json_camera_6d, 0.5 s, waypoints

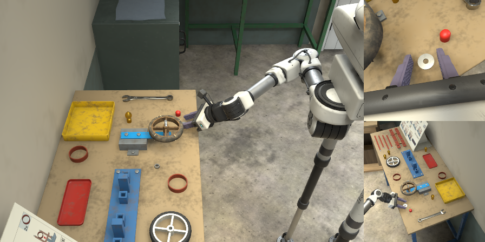R 11 3 1427, -75 21 63, 37 -65 66, 45. Base. Camera 1013, 0 -72 -69
{"arm": {"position": [0.011, 0.003, 1.427], "rotation": [-0.550, -0.730, -0.406, 0.371, -0.649, 0.664], "gripper": 0.045}, "base": [0.000, 0.000, 0.000]}

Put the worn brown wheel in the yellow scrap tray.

{"arm": {"position": [-0.007, -0.067, 1.321], "rotation": [-0.545, -0.707, -0.450, 0.302, -0.667, 0.681], "gripper": 0.035}, "base": [0.000, 0.000, 0.000]}
